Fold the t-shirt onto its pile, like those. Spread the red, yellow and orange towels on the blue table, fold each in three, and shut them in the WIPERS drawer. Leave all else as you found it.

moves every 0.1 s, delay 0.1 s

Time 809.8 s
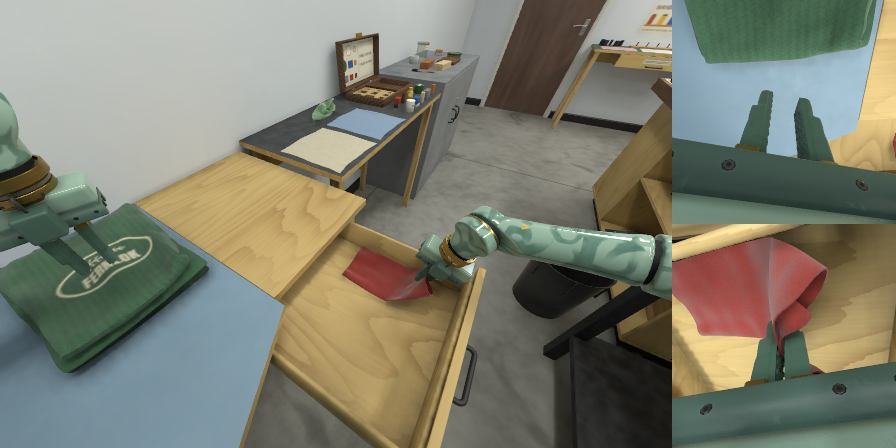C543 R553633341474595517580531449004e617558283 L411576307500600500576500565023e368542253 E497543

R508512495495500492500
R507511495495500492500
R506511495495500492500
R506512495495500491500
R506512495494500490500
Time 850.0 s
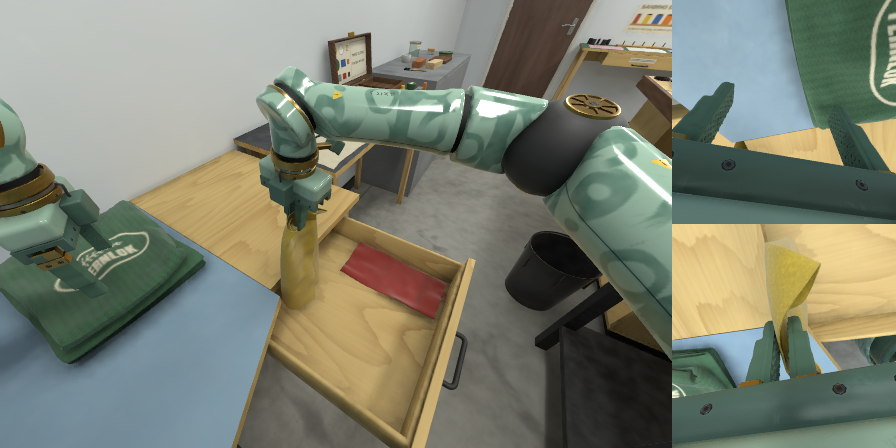C543 R481583336488599507584514448010e555529307 L411579307501600500448500585090e368542251 E497543

R498514501
R500515500501500501500
R503516498501500503500
R507515496502500503500
R510513494502500503500
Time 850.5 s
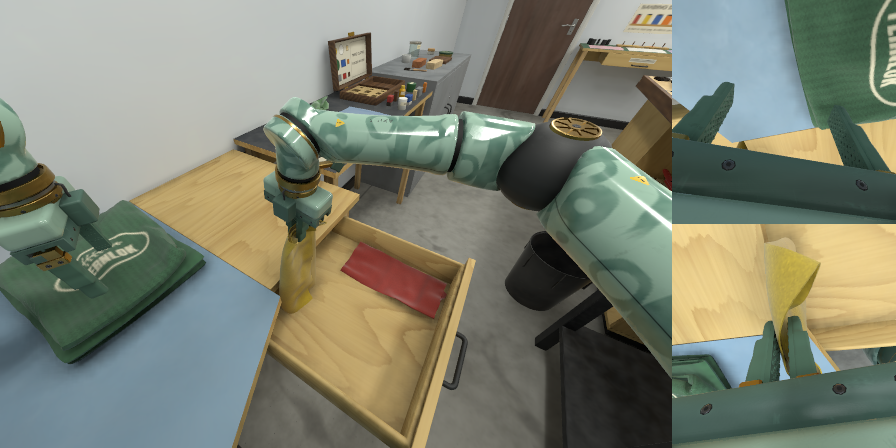C543 R481591336485598509584518448010e557535308 L411579307501600500448500585090e368542252 E497543

R510511492502500503500
R511510491501500503500
R513509491501500503500
R514508491502500503500
R514508491502500503500
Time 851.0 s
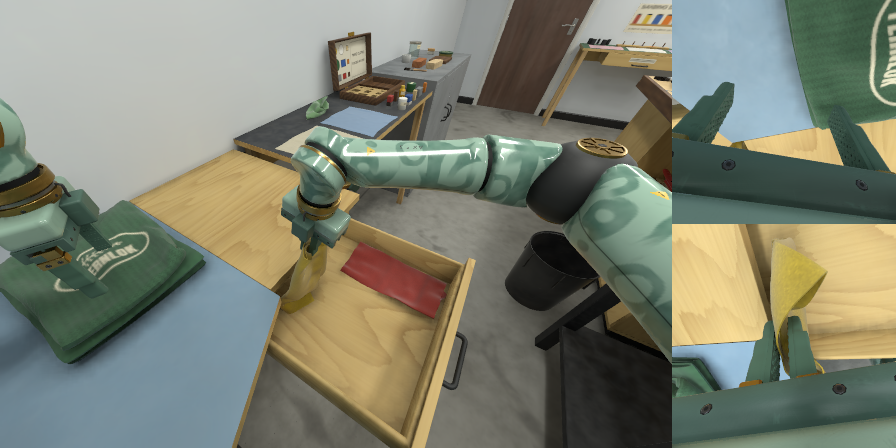C543 R487597332479597513582524449010e567540308 L411579307501600500448501585090e368542251 E497543

R513508491501500503500
R513509491501500503500
R513509492501500503500
R513508492501500502500
R513508491502500502500
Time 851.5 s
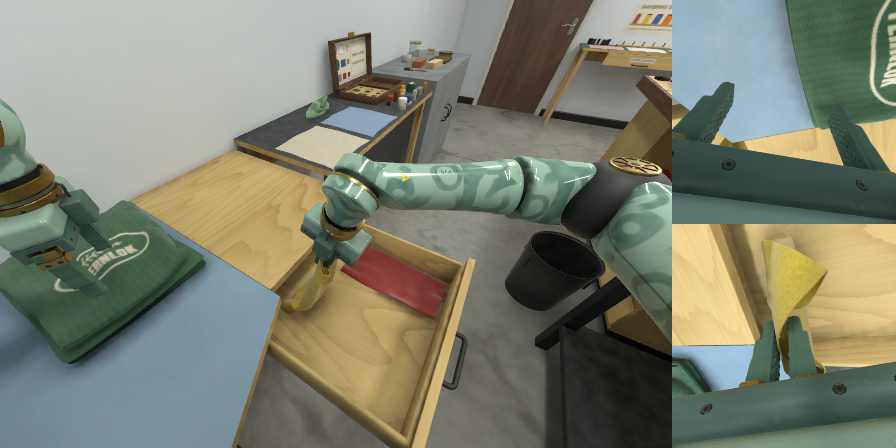C543 R494602328474595516581530449010e578545306 L411579307501600500448501585090e368542251 E497543

R513509491502500502500
R513509491501499502500
R513509491501500503500
R512509491501500503500
R512509492501500502500
